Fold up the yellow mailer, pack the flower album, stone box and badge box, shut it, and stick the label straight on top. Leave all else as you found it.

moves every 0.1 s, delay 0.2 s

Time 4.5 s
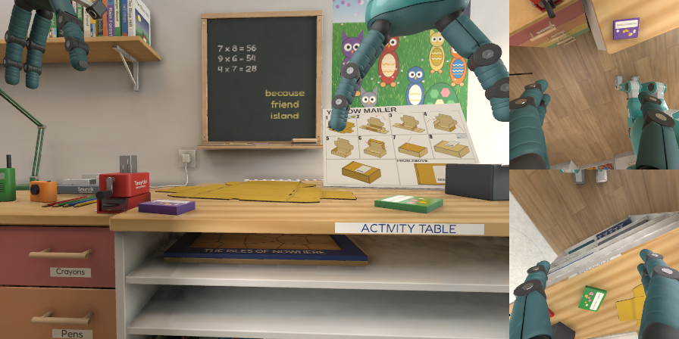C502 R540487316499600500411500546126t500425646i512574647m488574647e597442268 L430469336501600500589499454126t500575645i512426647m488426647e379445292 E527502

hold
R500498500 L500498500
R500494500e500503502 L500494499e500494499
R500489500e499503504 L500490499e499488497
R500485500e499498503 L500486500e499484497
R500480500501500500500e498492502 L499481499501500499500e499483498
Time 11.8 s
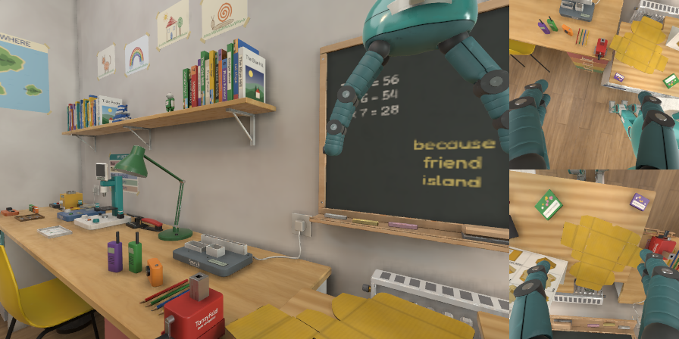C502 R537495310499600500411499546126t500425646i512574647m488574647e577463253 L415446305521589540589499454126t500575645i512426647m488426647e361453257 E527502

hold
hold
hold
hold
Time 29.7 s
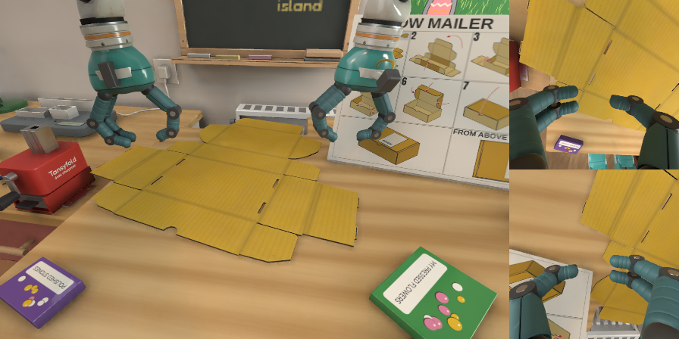C532 R539547350490600499401490494040t500471630i512528631m488528631e585480287 L451545347510600501599490506040t500529630i512472631m488472631e410457289 E500532

R479510470500509500500e510504495 L485514492500511500500
R475511465500511500500e508507495 L484515492501513500500
R472514461499512501500e506510495 L481519490501515500500
R472514462499512501500 L480520489500516500500
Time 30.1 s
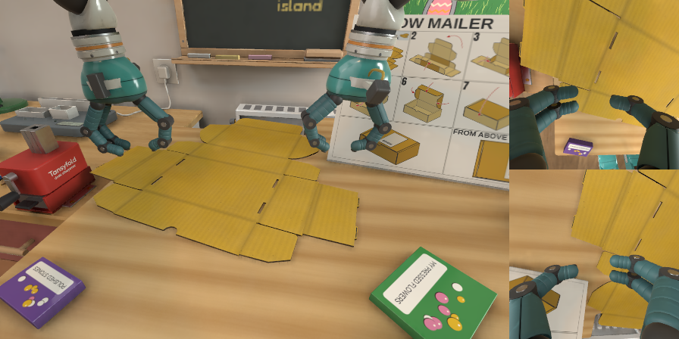C532 R533549342490600500400490502040t500471630i512528631m488528631e588481286 L447548345510600500599490496040t500529630i512472631m488472631e408459287 E500532

R472514462499513500500 L482518491500513500500
R472513462500512500500 L487515493500510500500
R472513462500512501500 L491513494500508500500
R473513463499512501500 L493512496500506500500
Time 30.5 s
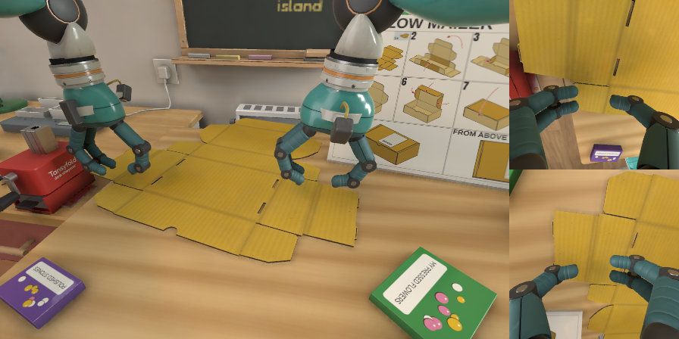C532 R521555326491600502403490520040t500471630i512528631m488528631e589486284 L439557340509600498596491474040t500529630i512472631m488472631e402463285 E500532

R479513471499509501500 L496510498
R487513481500506500500 L499508500500501500500
R493512491500503500500 L500507500
R498511497 L500506500
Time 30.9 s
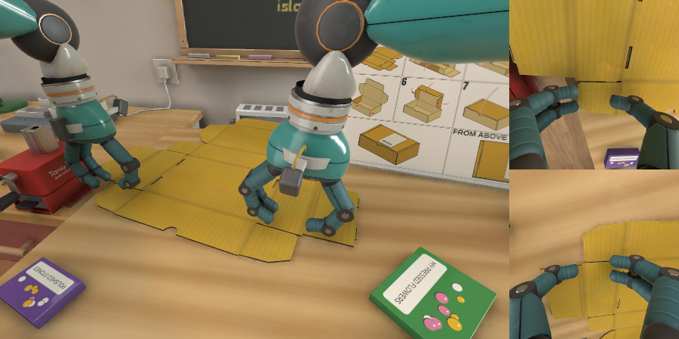C532 R510561311490599503407490536040t500471630i512528631m488528631e586492283 L436562338509600498594491466040t500529630i512472631m488472631e401466284 E500532

R500509500 L500504500
R500507500 L500504500
R500504500
hold
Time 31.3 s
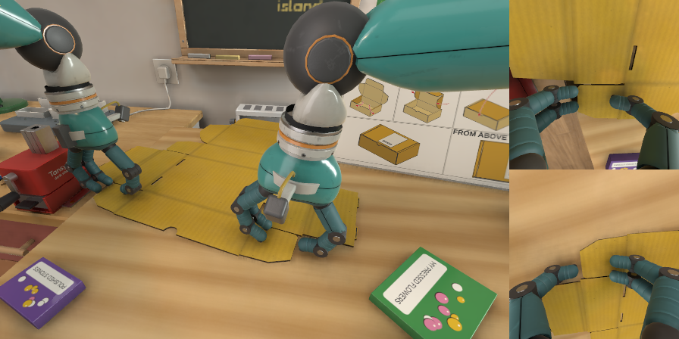C532 R508565309491600503408490538040t500471630i512528631m488528631e584495283 L436564338509600497593491466040t500529630i512472631m488472631e401468284 E500532

hold
L500503500
L500504499
hold
Li500499501m500499501
Lm500499502
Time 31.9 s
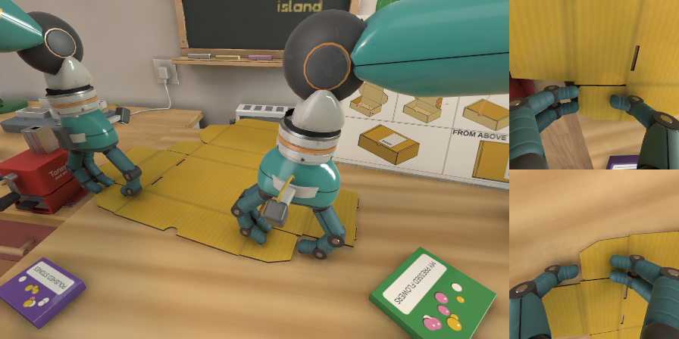C532 R508566309491600503408490538040t500471629i512528631m488528631e584496283 L435565339508600498593491466039t500529630i512473630m488473630e401468285 E500532

Rt500500501 Li500499502
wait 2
R498501502 L502502498
R497501503 L503501496m500498502
R496501503t500500502 L505502496i500499502
R495501503 L505502497i500499501
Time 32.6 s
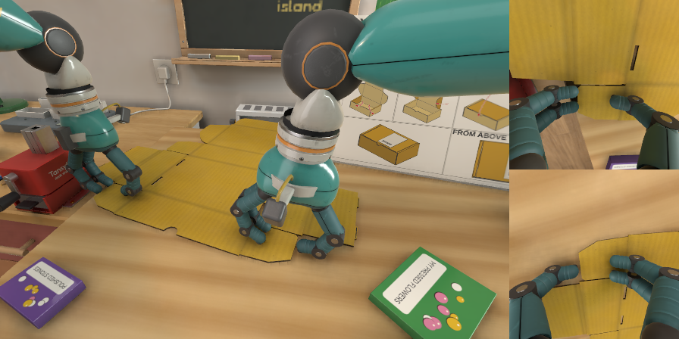C532 R508566309491600503408490538040t500471629i512528631m488528631e584496283 L436565338508600498594492466040t500529630i512472631m488472631e401468285 E500532

R494501503 L506502497
R494502503 L506503497
R495502502500500501500 Li500503500m500502500
Rt500505500 Lm500504500
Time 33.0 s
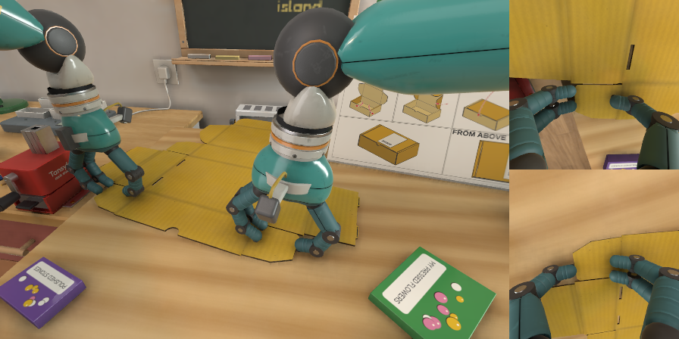C532 R507566310492600503408491538043t500468630i512528631m488528631e582496284 L437564338508600498594492466044t500529630i512469632m488469632e401467285 E500532

R497503502t500506500 Li500505500m500505500
Rt500507500 Li500506499m500506499
Rt500508499 Li500507499
Lm500507499
R497502502t500509499 Li500508499m500507499
R499502502501499501500t500510499 L506503495500500499500i500508498m500508499
R501502501501498501500t500510499 L508503492500498499500i500508498m500508498
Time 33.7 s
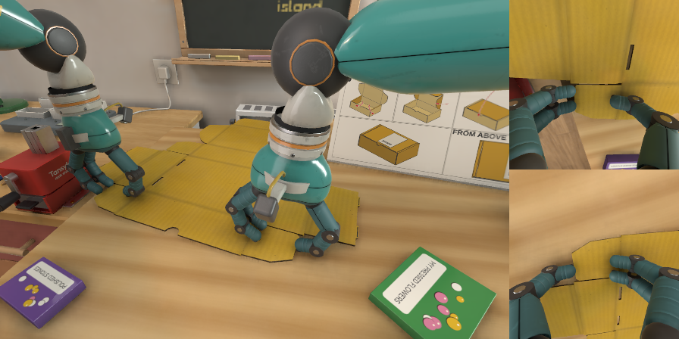C532 R507566310492600502408492539044t500467630i512528631m488528631e581496284 L437564338508600498594492466044t500529630i512469631m488469631e401467285 E500532

R506502501501496502500t500510499 L512503486499496499500i500509498
R511502500500494502500 L516503480498494499500m500509498
R516502500500492501500e516494497 L521503475499493498500i500510497m500510498
R519502500500490501500t500509498 L524503472499491498500i500511497
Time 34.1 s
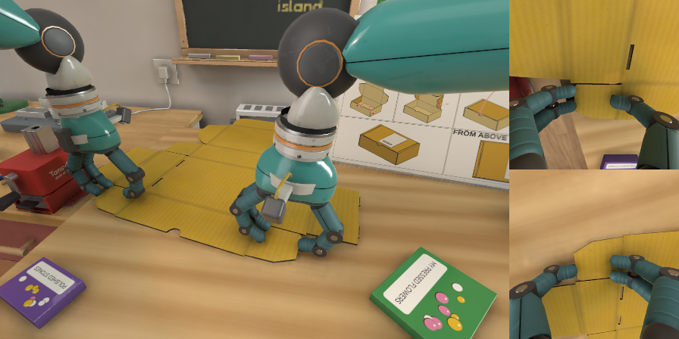C532 R509566309492600503407492536041t500470630i512528631m488528631e584495283 L438564336507600499595493469043t500529630i512469631m488469631e401466284 E500532

R520502499500489502500 L526503469499490498500m500511497e503490501
R521502500500488502500 L528503467499489498500i500512497m500511497
R522502500500488502500 L530503467499489498500m500511497
R521502499500488502500 L531503467499489498500i500512497m500512497
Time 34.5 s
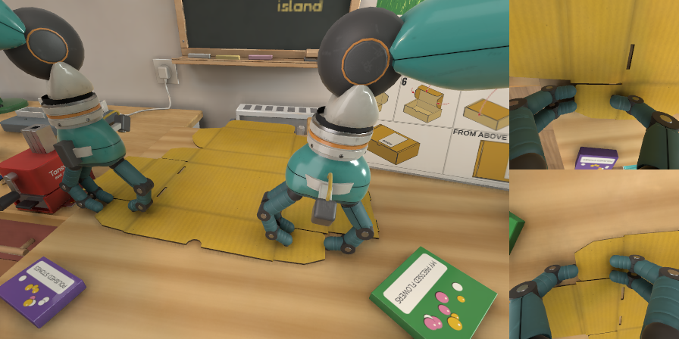C532 R518566309492600501403492523040t500471630i512528631m488528631e591492281 L444564326508600500598493481043t500529630i512469631m488469631e399462284 E500532

R518502500500488502500 L530503469499489498500i500512497
R516502501500489502500t500509498 L529502472499490498500i500513497m500512497
R512502500500491501500 L527502477499491498500m500512497
R508502500500493501500t500509497 L524502481499493498500m500512497
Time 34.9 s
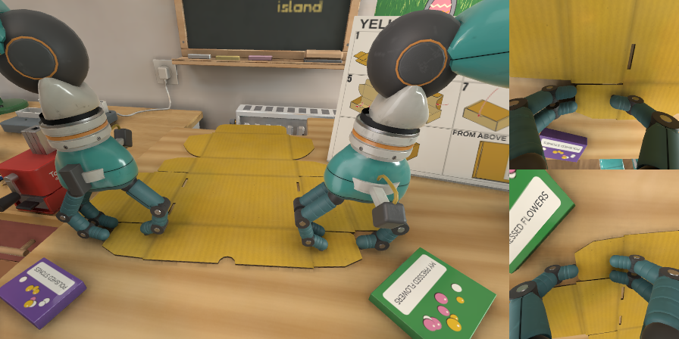C532 R529566309491600500401491506040t500471630i512528631m488528631e600490277 L453565313508600502600492498042t500529630i512470631m488470631e401459284 E500532

R504502500500494502500 L520502486500495498500
R500502500 L516502491m500512497
R496502499500498502500 L512502495i500513496
Lm500512497
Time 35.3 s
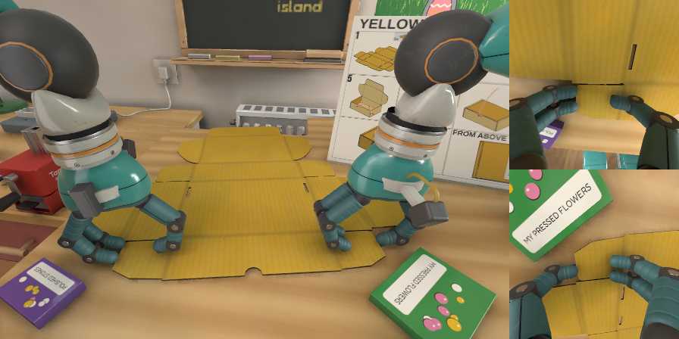C532 R536566309492600499400492496041t500470630i512528631m488528631e604488275 L460565306507600502599493509041t500529630i512471631m488471631e404458286 E500532

hold
R494501499t500510497
hold
hold
R493500499t500511497 L508500499500500497500i500512497
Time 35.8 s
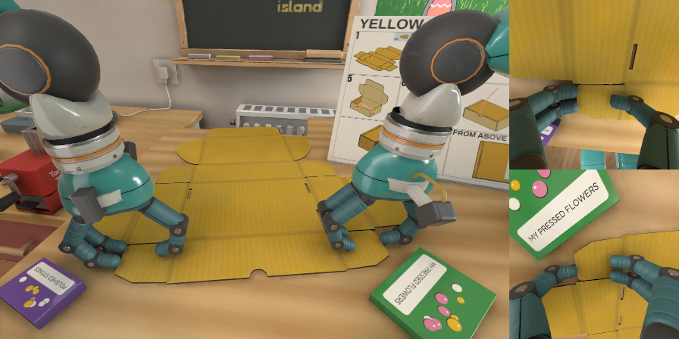C532 R536566309492600499400492495041t500470630i512528631m488528631e605488275 L461565305507600502599493510040t500529630i512472630m488472630e405458286 E500532

R493499499 L507498499
R493495499t500511496 L508494499
R492492499 L509491500e504492502
R490489499t500512495 L509488501m500509497
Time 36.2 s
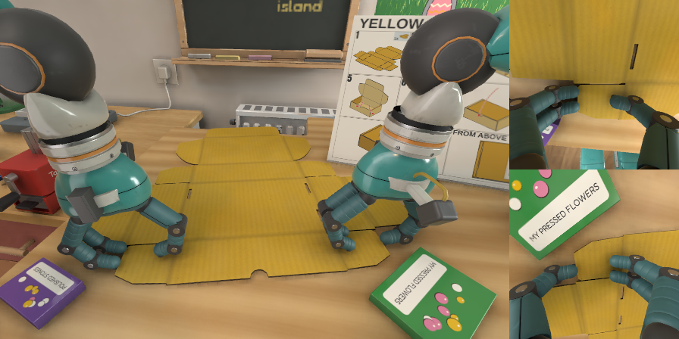C532 R537566309492600499400492495041t500469631i512528631m488528631e605487275 L461565304508600502599492510039t500529630i512473631m488473631e404458285 E500532

R489488498 L511488501i500510497
R487486499t500513494 L513486502m500508497
R485487499t500514494 L515487502
R483488498 L517488502
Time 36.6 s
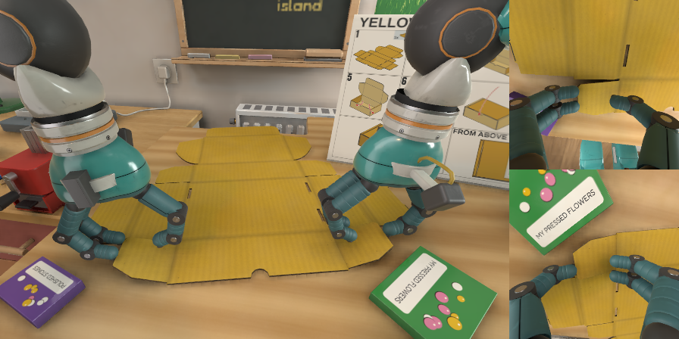C532 R536561309492600499400492495042t500468631i512528631m488528631e605485275 L462560305508600502599492510039t500529630i512473631m488473631e404454286 E500532

R481489498t500515495 L519489502i500510496
R479493498 L521491502
R479496499 L522494502i500509498
R482499499t500504503 L521498502m500505501
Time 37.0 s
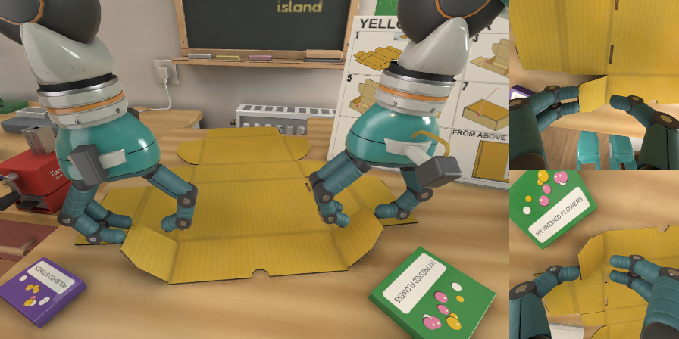C532 R531554309491600499401491495035t500476624i512528631m488528631e604483277 L466554305508600503599492510038t500529630i512474629m488474629e405451286 E500532

R484500500t500496507i500497500m500497500 L520501502t500499500i500501504m500500504
R485500500499500504500t500491507i500497499m500497499 L518503502500500496500t500497500i500495506m500495506
R484501500499500507500t500494506i500493498m500493498e499503499 L516505501500500493500t500495500i500496506m500495506
R485505500499500509500t500501502i500489496m500489496e501505497 L514509501500500491500t500496499i500497505m500497505
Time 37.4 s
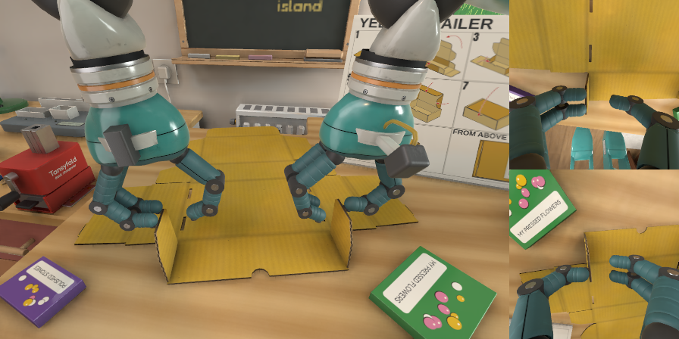C532 R523552308490599499401490494025t500484622i512527631m488527631e598483280 L474550306510599503599490510029t500529630i512482625m488483625e410450288 E500532

R486509500500500510500t500505501i500489496m500489496 L513513501500500490500t500493497i500501503m500501503
R486510499500500510500t500509496i500490496m500490496 L512515501501500490500t500489496i500504501m500505501
R487508499500500510500t500504499i500497500m500497500 L513509501502500489500t500493498i500505499m500505499
R489510499499500510500t500503500i500497501m500497501 L511510500501500489500t500498500i500503500m500503500
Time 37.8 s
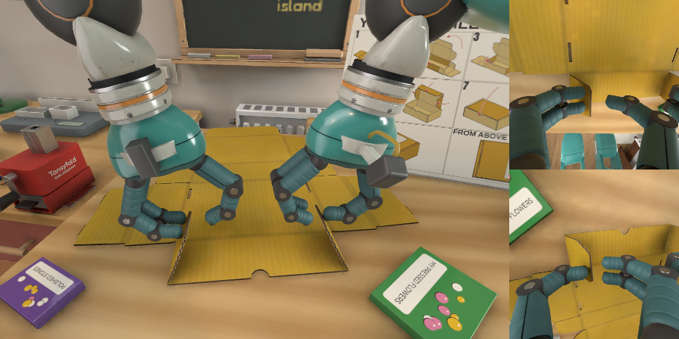C532 R517554307477597498403477494014t500485625i512516627m488516627e598486279 L481553306522597503597477509024t500522628i512481629m488482629e410454288 E500532

R490513499499500510500t500500503i500499503m500499503 L510513501500500490500t500501502i500501501m500501501
R492514500499500509500t500501502i500498501m500498501 L507514501501500491500t500500501i500501501m500501501
R495514499499500508500t500503501i500496500m500496500 L504514500501500492500t500498500i500502500m500502500e495513498
R498511499t500504499i500495499m500495499 L502512500500500495500t500497499i500503500m500503500
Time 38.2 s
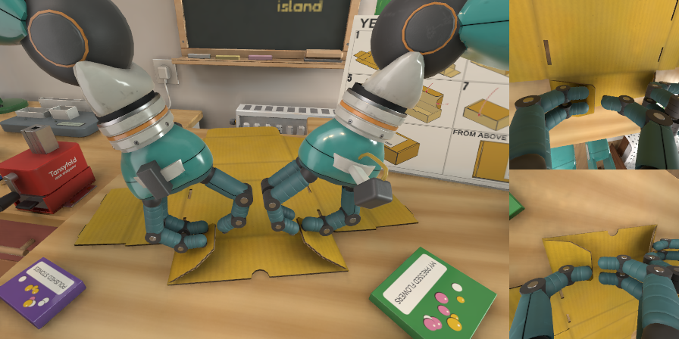C532 R512559307463593497407463495007t500488625i512513628m488513628e600492277 L486558307537593505593463509015t500518628i512485629m488486629e407461287 E500532

R501505500500500500500t500490505i500507503m500507503 L500506499500500500500i500503500
R510488501501500491500t500477506i500517503m500517503 L491487499499500509500t500501501i500498501m500498501
R522474502501500482500t500473504i500518503m500518503 L479473500498500518500t500509502i500490501m500489501
R533482509502500479500t500478501i500512501m500512501 L466481504498500522500t500513502i500484501m500484501
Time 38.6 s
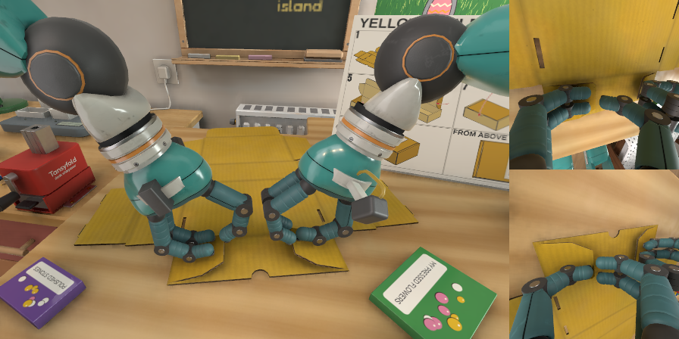C532 R512562307460592497408460495009t500486628i512513629m488513629e600495275 L486561307539592505591460508010t500515627i512488629m488489629e406464287 E500532

R539500517501500480500t500495499 L459499510498500521500t500512502
R531507532500500486500t500504499 L464506527499500513500
R518503546500500494500t500507500 L474503542500500506500
R512502552t500505500 L479503549e503509502
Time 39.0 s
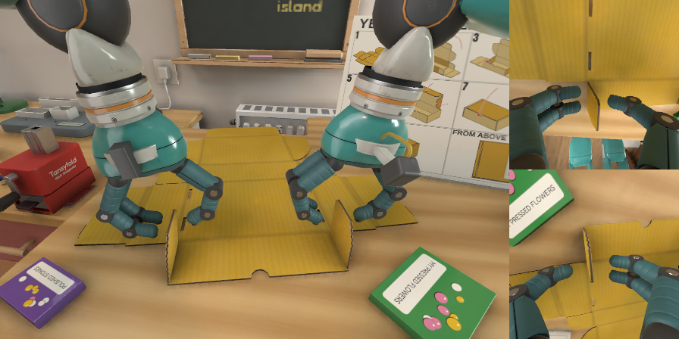C532 R526556313487599498401487494046t500464630i512528631m488528631e599486279 L471555310512599502599488509036t500528630i512474630m488474630e408454287 E500532

R510503552 L483503550t500500499e506512504
R509504553501500500500 L484504551e508516505
R508505552 L483505549e511520505
R507503547 L485503545e513518505
